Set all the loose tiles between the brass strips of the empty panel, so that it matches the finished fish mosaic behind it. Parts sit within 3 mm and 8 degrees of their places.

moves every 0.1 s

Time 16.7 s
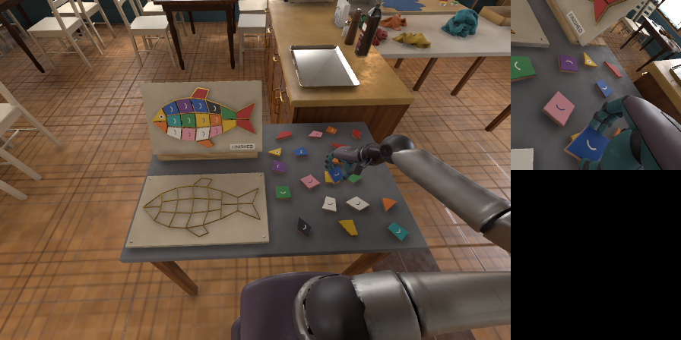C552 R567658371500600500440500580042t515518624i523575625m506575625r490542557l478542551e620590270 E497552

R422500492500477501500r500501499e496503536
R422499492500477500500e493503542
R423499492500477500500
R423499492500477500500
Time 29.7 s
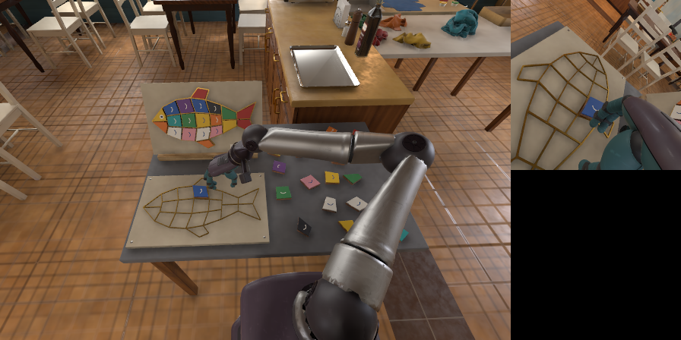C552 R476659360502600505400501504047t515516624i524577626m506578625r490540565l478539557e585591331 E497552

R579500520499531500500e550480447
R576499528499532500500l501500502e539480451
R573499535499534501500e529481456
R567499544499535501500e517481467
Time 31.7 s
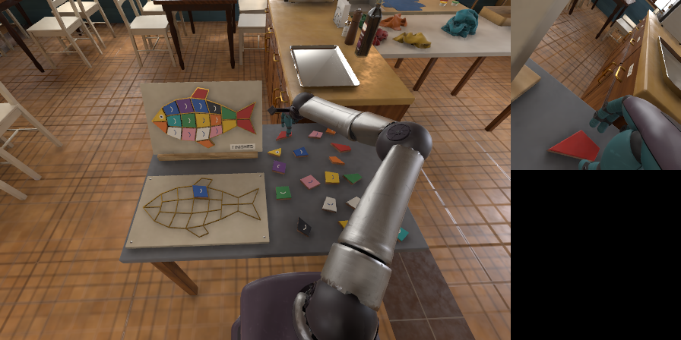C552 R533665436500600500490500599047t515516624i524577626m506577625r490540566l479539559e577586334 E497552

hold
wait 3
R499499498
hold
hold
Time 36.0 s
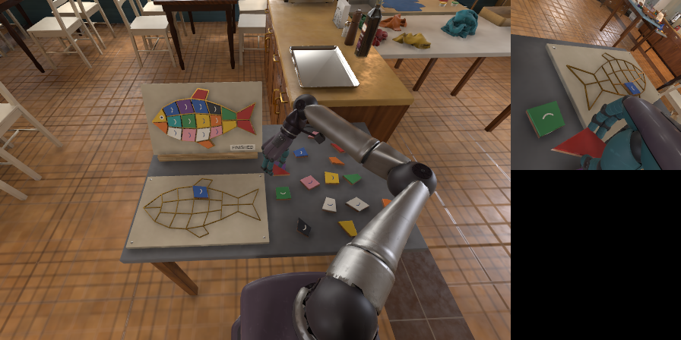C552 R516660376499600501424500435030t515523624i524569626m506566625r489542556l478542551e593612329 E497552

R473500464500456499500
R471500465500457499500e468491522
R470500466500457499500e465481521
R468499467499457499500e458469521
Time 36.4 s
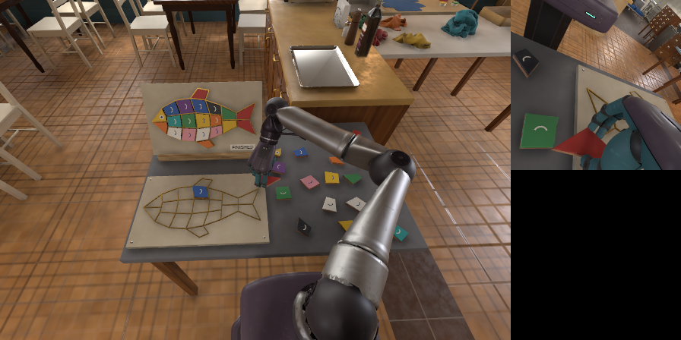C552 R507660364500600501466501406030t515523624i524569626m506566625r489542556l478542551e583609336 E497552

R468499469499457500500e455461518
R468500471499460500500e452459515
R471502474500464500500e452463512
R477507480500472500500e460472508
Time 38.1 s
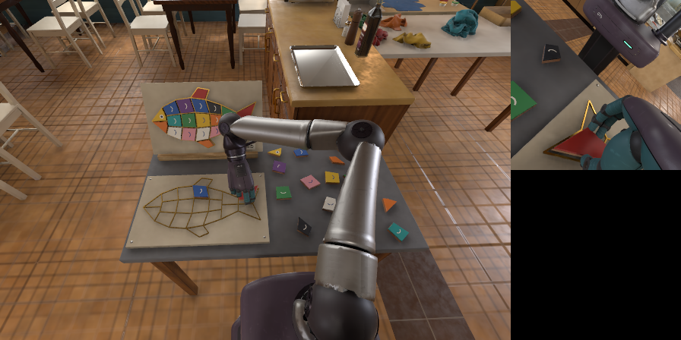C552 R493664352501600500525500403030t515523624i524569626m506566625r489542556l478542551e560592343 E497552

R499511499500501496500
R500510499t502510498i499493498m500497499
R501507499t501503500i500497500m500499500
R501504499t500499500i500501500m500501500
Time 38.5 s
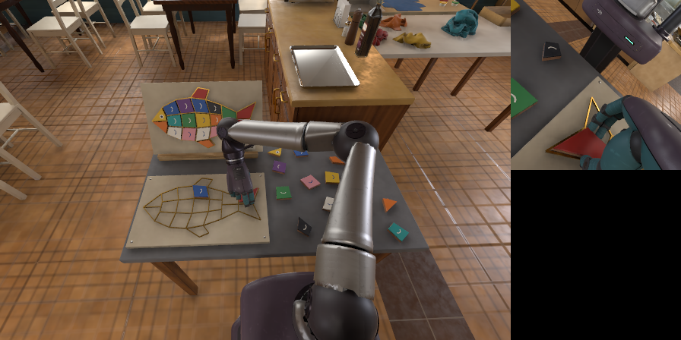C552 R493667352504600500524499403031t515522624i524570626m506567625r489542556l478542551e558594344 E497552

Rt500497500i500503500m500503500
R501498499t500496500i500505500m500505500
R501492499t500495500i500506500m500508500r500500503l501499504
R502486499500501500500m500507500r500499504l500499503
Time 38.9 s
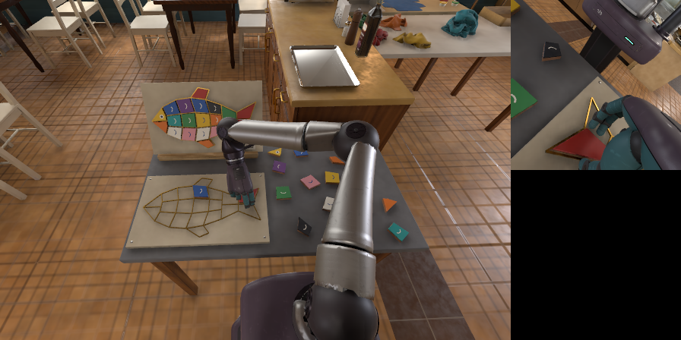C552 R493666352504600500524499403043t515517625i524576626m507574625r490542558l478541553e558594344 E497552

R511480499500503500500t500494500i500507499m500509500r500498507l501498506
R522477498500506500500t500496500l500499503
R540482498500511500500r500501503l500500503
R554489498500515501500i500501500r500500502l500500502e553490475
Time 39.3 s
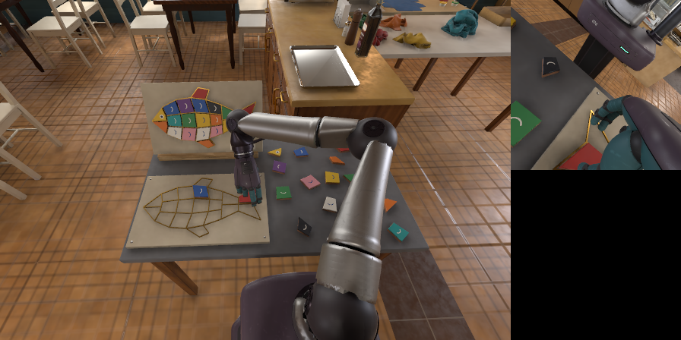C552 R501660352504600500516499401054t515512625i524581625m507581625r490541564l478540557e565589341 E497552

R567496497500519501500r500500502l501499502e563493467
R573498497500520501500l501500501e565494461
R576499496500521501500r500499501l501500501e562493455
R576499496500522501500e557494452
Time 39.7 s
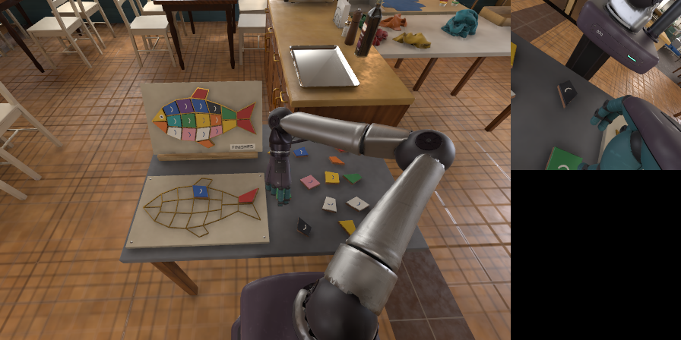C552 R525659351502600500492500400054t515512625i524581625m507581625r490540566l479539559e586586328 E497552

R577500496500522501500e551494449
R577499497500522500500e545496449
R577500497500521500500e539497449
R576500497501521500500e534500451
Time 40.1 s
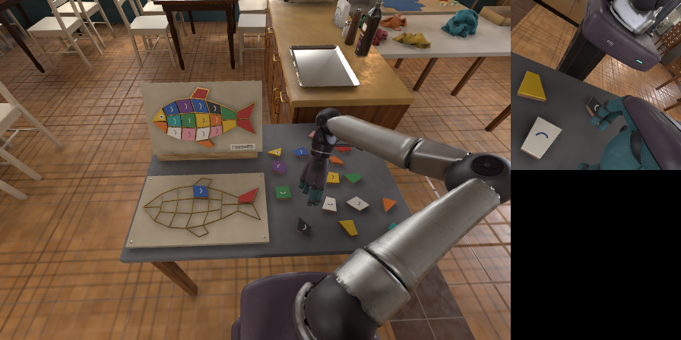C552 R551659351501600499466500406054t515512625i524581625m507581625r490540566l479539559e603585311 E497552

R576500497501521500500
R575501496501522500500
R571506496500520500500
R564513497500518500500
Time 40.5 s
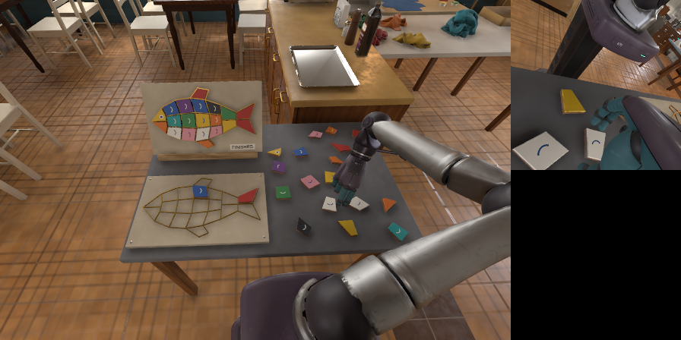C552 R577660350500600500444500417054t515512625i524581625m507581625r490540566l479539559e611585295 E497552

R549518498500514500500e513515481
R534518498501510500500
R518512498
hold
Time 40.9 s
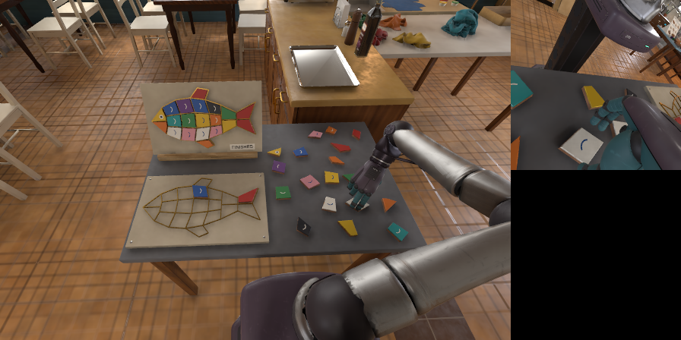C552 R588666350499600500435500424054t515512625i524581625m507581625r490540566l479539559e615589290 E497552

hold
hold
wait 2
R498499499
R497499499
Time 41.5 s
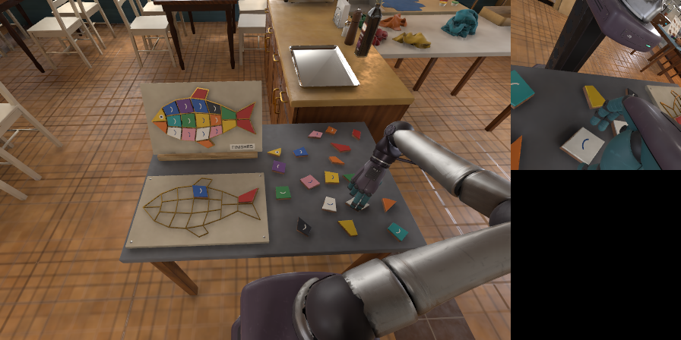C552 R588666350500600500435500424054t515512625i524581625m507581625r490540566l479539559e615589290 E497552

hold
hold
hold
R500507498
R500515498499501500500t500505500i500495500m500495500
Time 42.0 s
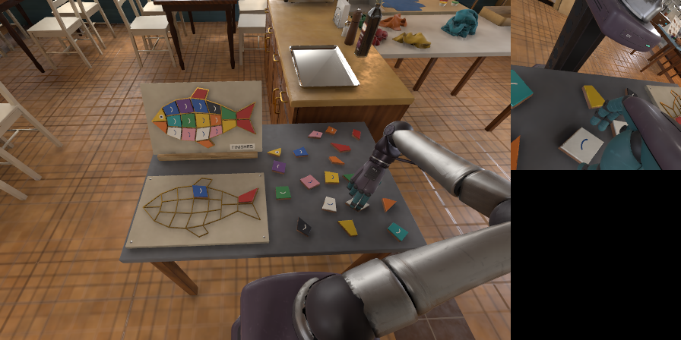C552 R588666350500600501435500424054t515512625i524581625m507581625r490540566l479539559e615589290 E497552

R500516498
R500511499t500505500i500495500m500495500
R500504499t500504500i500495500m500495500
Rt500504500i500495500m500495500
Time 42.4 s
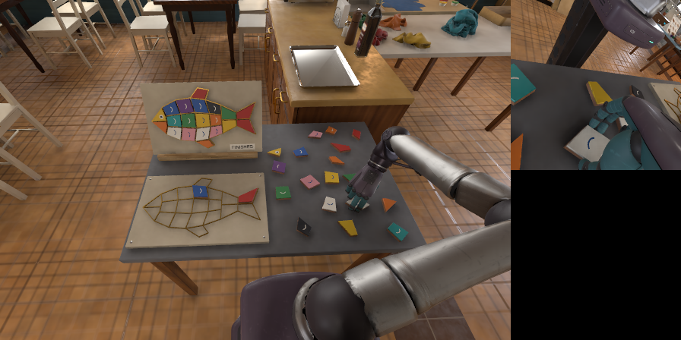C552 R588671349500600499434499425043t515517625i524575625m507575625r490540566l479539559e616592291 E497552

Rt500500499i499500500m500499500
Rt500506499i499499500m500499499
Rt501511498i499497499m500496498r500500497l500500498
R499499499t501514498i500494499m500494498
R499493499t501512498r500500497l501500497
R497486499t501513498i500494499m499493499r500500497
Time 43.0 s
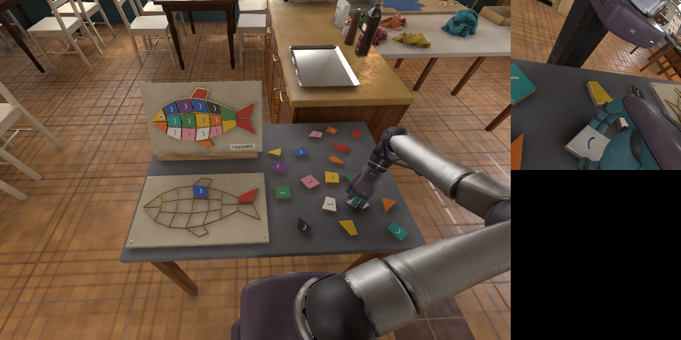C552 R588671349500600499434499425041t515519624i524575625m507575625r490540563l479539557e616592291 E497552

R489479498501498499500l501501498
R477476496501496499500r500500497l500500498
R460475494500492500500l500500498e493484504
R446475493500490500500r500501497l500500498e490485511
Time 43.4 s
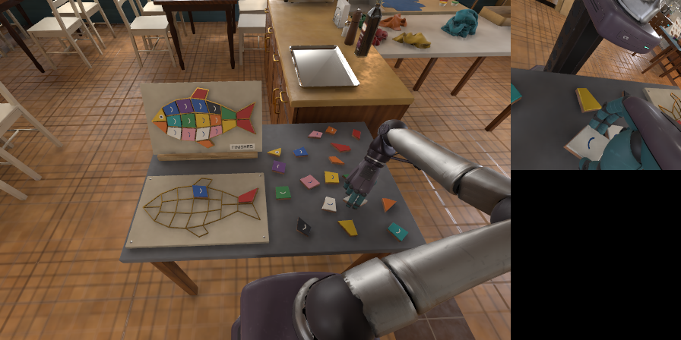C552 R582663349501600500438501422041t515519624i524574625m506574625r490540560l479539554e614586291 E497552

R434483492500487500500e488489518
R427490491500486500500t500513498r500501498l500501498e485491526
R423497490500486500500e483496533
R423499490500486501500
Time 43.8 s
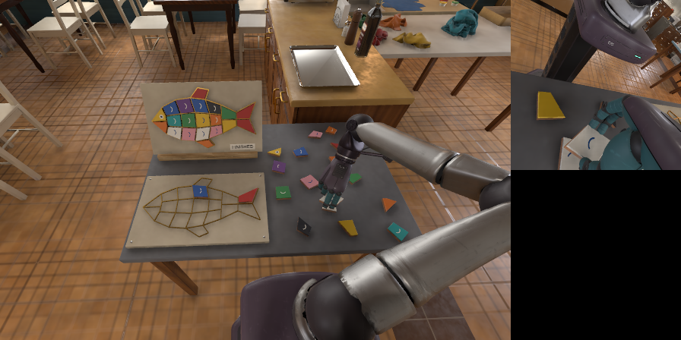C552 R559659346501600500451501413041t515519624i524574625m506574625r490541557l478540552e609583298 E497552

R423499489500486501500r500501499l500501499
R423499489500486501500
R423499489500486500500
R423500490500486500500r500502499e459505550
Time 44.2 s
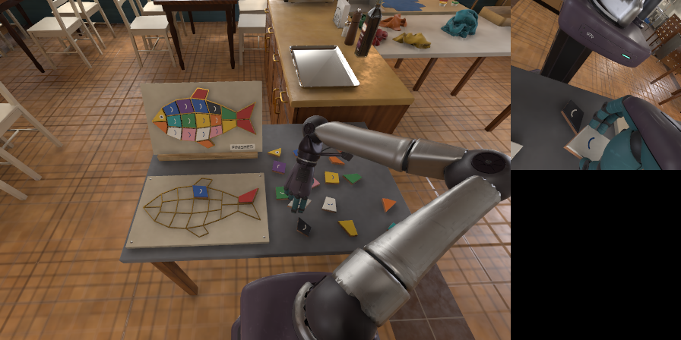C552 R532659343501600500466500406041t515519624i524574625m506574625r490542556l478541551e599582313 E497552

R423500490500485501500
R423499490500485501500
R423499490500486501500
R424499490500486500500
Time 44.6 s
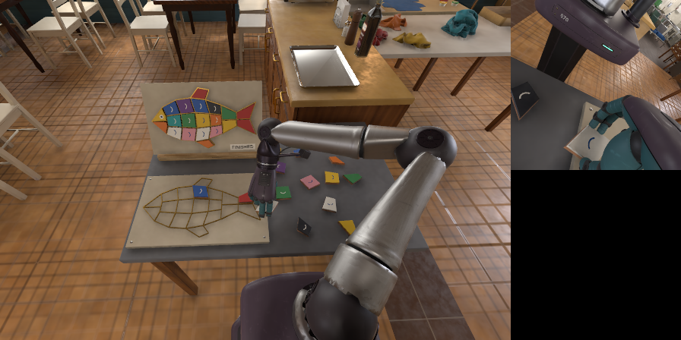C552 R509659340501600500481500402041t515519624i524574625m506574625r490543556l478541551e582584330 E497552

R424499490500486501500e433511539
R424499490500486501500e429513534
R424499490500486501500e425515529
R425500490500486501500
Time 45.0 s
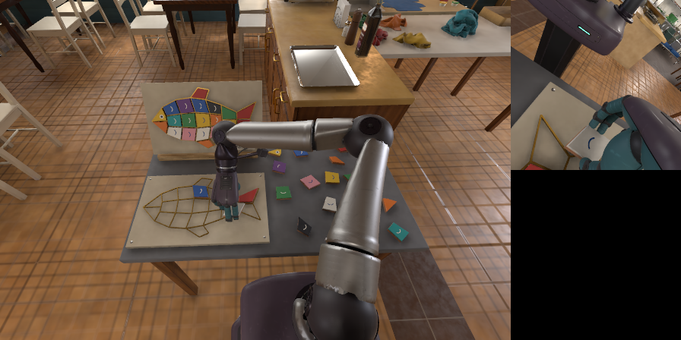C552 R480659336501600500500500400041t515519624i524574625m506574625r490543556l478541551e558587342 E497552

R429500490500486501500
R436502491501488501500
R451507493501491500500
R466512495501494500500
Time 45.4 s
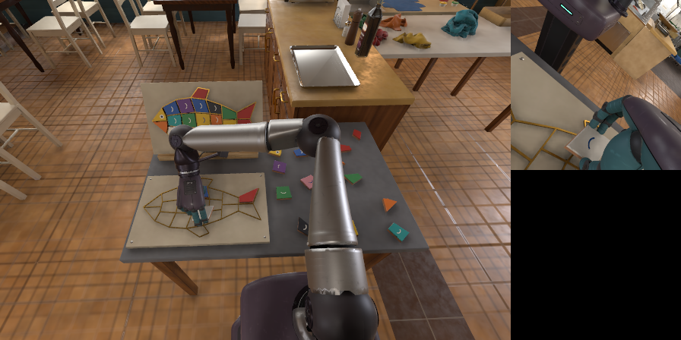C552 R457660333501600500514500401041t515519624i524574625m506574625r490543556l478541551e534591346 E497552

R483510497500496500500
R493506498500498501500
hold
R501499499
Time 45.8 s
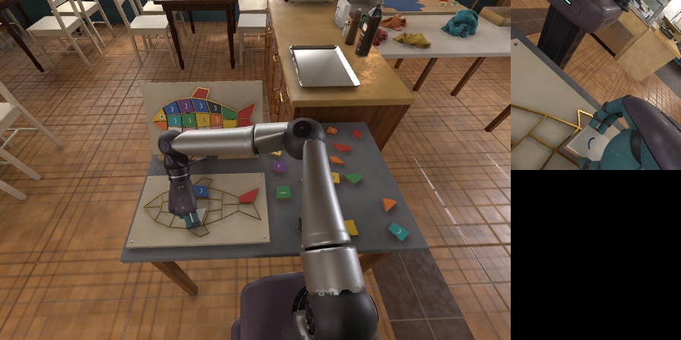C552 R453663333501600500518499402041t515519624i524574625m506574625r490543556l478541551e529593346 E497552

hold
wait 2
R502499500
R503499500
hold
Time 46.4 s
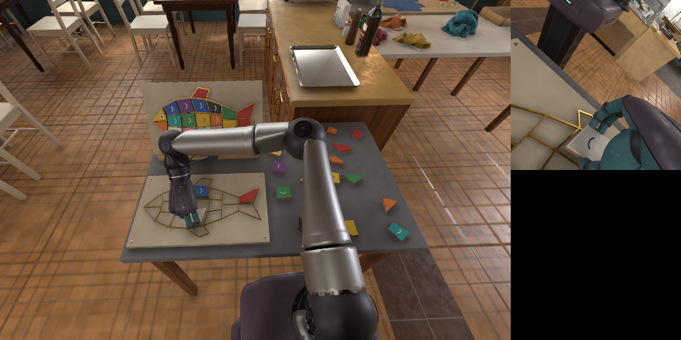C552 R453663333500600500518500402041t515519624i524574625m506574625r490543556l478541551e529593346 E497552

hold
hold
R501504499500500501500
R501508499500500502500
R501511499
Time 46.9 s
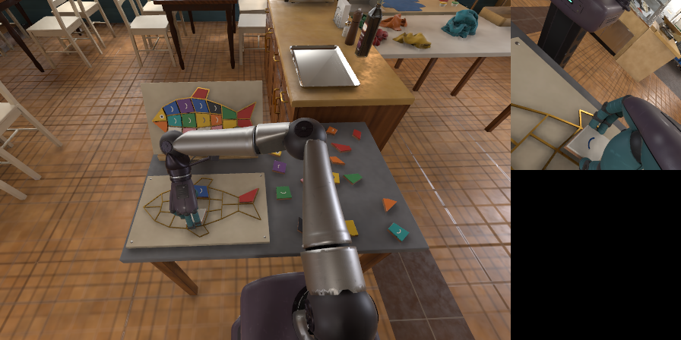C552 R453663333500600500518500402041t515519624i524574625m506574625r490543556l478541551e530594347 E497552

R501510499t500509499i499495500m500495499e502509502
R501507499500500501500t500503500i500498500m500498500
R501504499t500499500i500501500m500501500
Rt500497500i500504500m500503500
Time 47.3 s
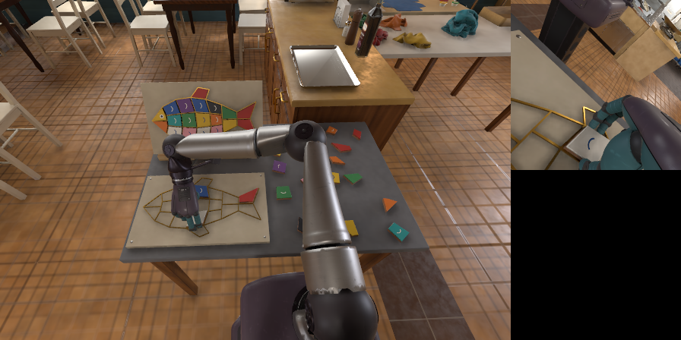C552 R453667333498600500518500402042t515517624i524574625m506575626r490543556l478541551e530596347 E497552

R501498499t500496500i500505500m500505500
R501493499i500503500
R502486500500501500500t501500500i500499500m500501500r500498502l500499501
R508480504500505500500t500501500i500499500r500499504l500499503
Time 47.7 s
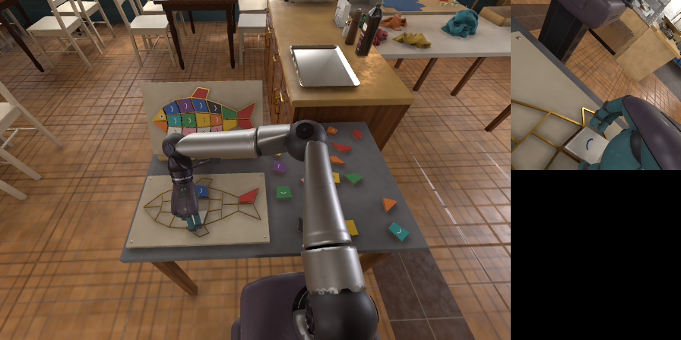C552 R453666333498600499518500402050t515514624i524579625m506579626r490543556l478541551e530595347 E497552

R517477510500512500500r500497504l501497504
R530482519500521500500t500501500r500499506l501499505
R541488526500529500500
R550495531500536500500r500500504l500500502e570491490
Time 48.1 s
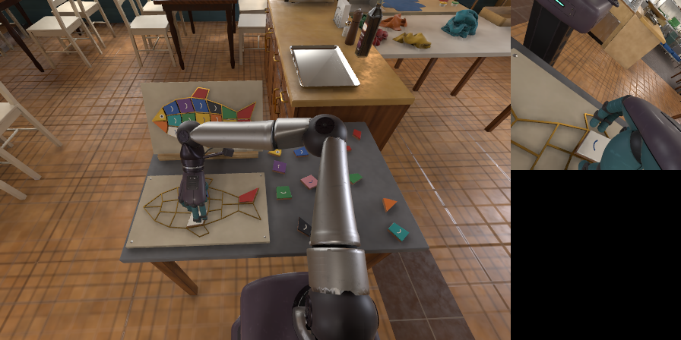C552 R461659339498600500497500400048t515515624i524578625m506579626r490540563l479539557e543590346 E497552

R555498534500540500500l500500502
R557499535500542500500r500500502
R557499536500542500500l501500502
R557499536500542500500
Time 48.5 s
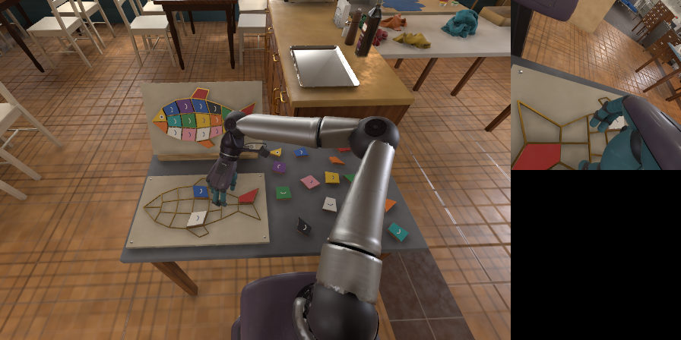C552 R479659351499600501451500413048t515515624i524578625m506579626r490540565l479539559e568587339 E497552

R557499536500542500500l500500501
R558500537500542500500e553492463
R558500536500542500500
R557500537500542500500
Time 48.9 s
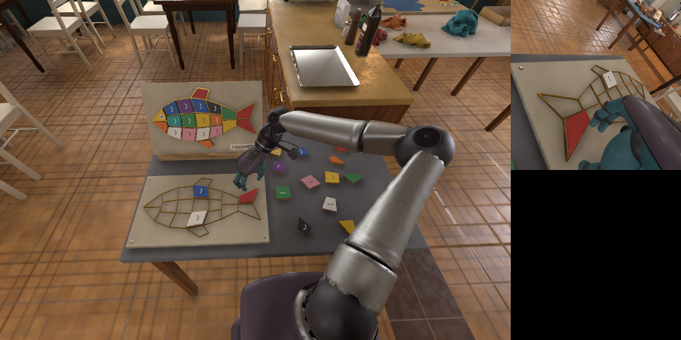C552 R496659362499600501418500442048t515515624i524578625m506579626r490540566l479539560e586583327 E497552

R557499536500542500500
R557499536500542500500
R557499536501542500500
R557499537501541500500
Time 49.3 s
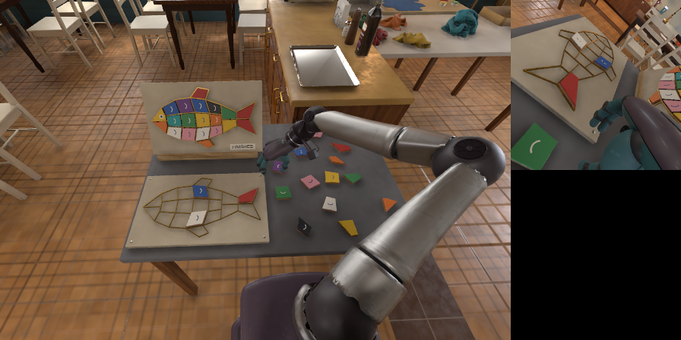C552 R518659377500600501400500495048t515515624i524578625m506579626r490540566l478539560e596578315 E497552

R556499537501541500500
R556499537500542500500
R556499536500542500500
R556499536500542500500
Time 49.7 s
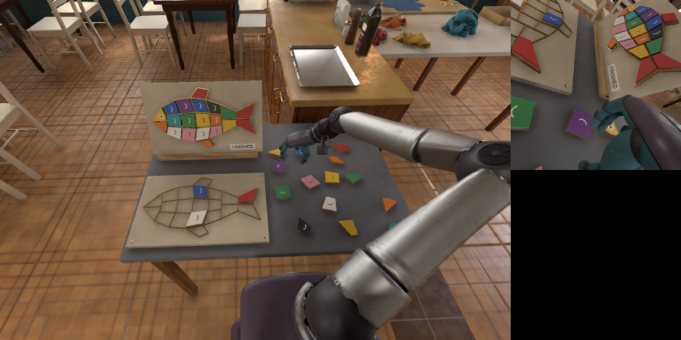C552 R537659390500600501410500544048t515515624i524578625m506579626r490540566l478539560e598573307 E497552

R557499536501542500500
R557499537501542500500e487481499
R556499537501542500500e481481505
R556499537500542499500e474481512
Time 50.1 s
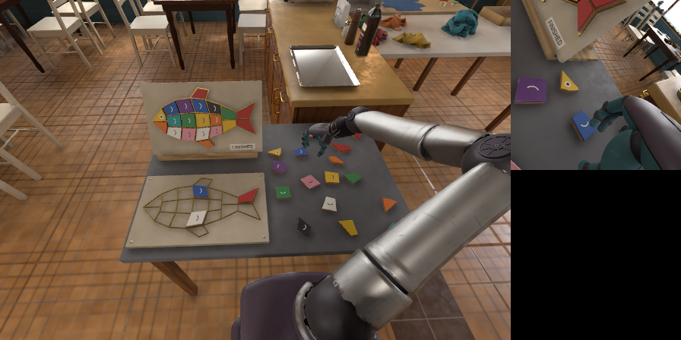C552 R557659403500600501442499582048t515515624i524578625m506579626r490540566l478539560e595567306 E497552

R555500536500542499500e467482519
R555499537500542499500e461484525
R555499537500542499500
R556498537500542499500
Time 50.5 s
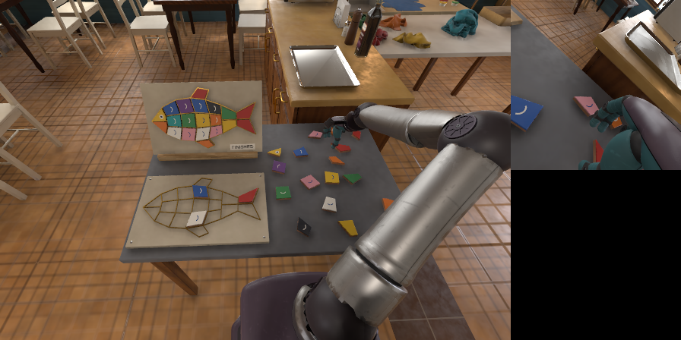C552 R574659414500600500482500598048t515515624i524578625m506579626r490540566l478539560e583561313 E497552

R556498537501542499500
R556498537501542499500
R555499536501542499500
R550503534500539499500
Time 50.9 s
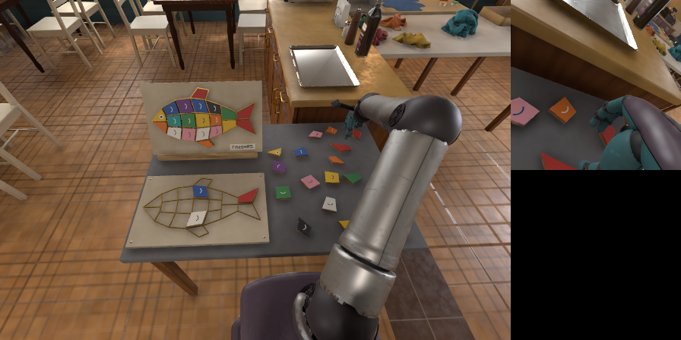C552 R594659426499600500532500595048t515515624i524578625m506579626r490540566l478539560e569565326 E497552

R544509531500534499500
R532515523500526499500
R521517516500518499500
R510513508500510499500
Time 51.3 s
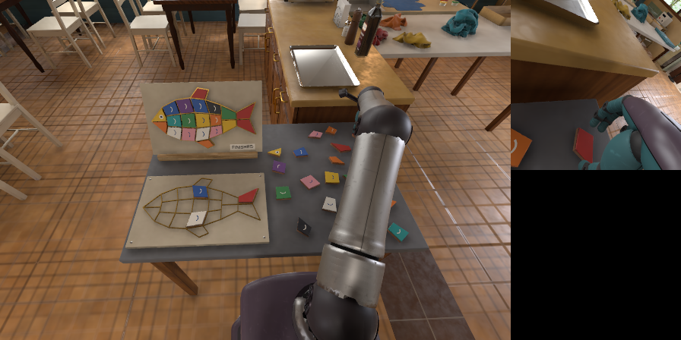C552 R609662436499600501565500576048t515515624i524578625m506579626r490540566l478539560e563579337 E497552

hold
hold
hold
hold
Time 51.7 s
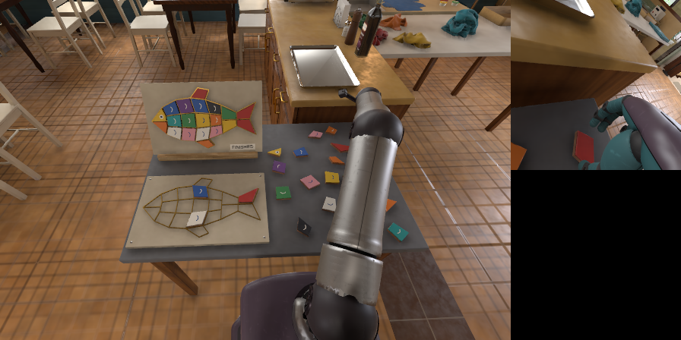C552 R611665438500600501570500572048t515515624i524578625m506579626r490540566l478539560e562582338 E497552

hold
R499500498
R498500498
hold
hold
